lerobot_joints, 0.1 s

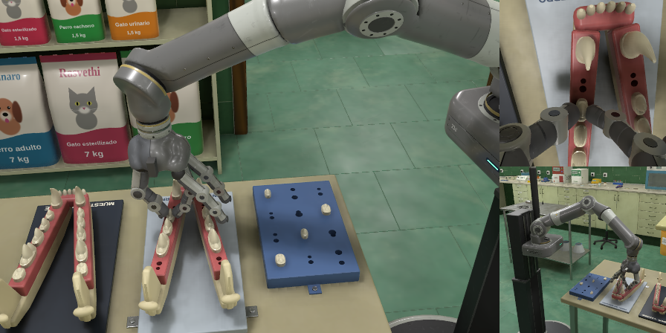R joints -13 60 -40 73 18 75 146, 715 -102 1042, -4 2 -100, -95 31 5, 5, tips 0 -15 176, 30 106 171, 0 13 179, -30 105 171. Torso joints 930. Base. Camera 762 763 1754, -19 -79 -59, -97 25 -2
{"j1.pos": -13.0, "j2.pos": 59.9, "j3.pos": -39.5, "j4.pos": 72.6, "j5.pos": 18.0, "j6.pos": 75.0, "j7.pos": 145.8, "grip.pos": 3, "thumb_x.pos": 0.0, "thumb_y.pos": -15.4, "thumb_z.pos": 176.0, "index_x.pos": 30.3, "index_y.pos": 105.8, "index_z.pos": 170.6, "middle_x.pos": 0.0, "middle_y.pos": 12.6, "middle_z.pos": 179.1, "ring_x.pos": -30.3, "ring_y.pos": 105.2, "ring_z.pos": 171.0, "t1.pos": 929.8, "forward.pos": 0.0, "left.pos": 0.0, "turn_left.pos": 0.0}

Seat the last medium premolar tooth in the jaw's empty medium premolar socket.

{"j1.pos": -13.1, "j2.pos": 59.7, "j3.pos": -39.6, "j4.pos": 72.9, "j5.pos": 18.0, "j6.pos": 75.0, "j7.pos": 145.7, "grip.pos": 5, "thumb_x.pos": 0.0, "thumb_y.pos": -18.4, "thumb_z.pos": 176.0, "index_x.pos": 30.3, "index_y.pos": 106.2, "index_z.pos": 169.9, "middle_x.pos": 0.0, "middle_y.pos": 14.6, "middle_z.pos": 179.1, "ring_x.pos": -30.3, "ring_y.pos": 105.2, "ring_z.pos": 171.1, "t1.pos": 929.7, "forward.pos": -0.1, "left.pos": 0.0, "turn_left.pos": 0.0}
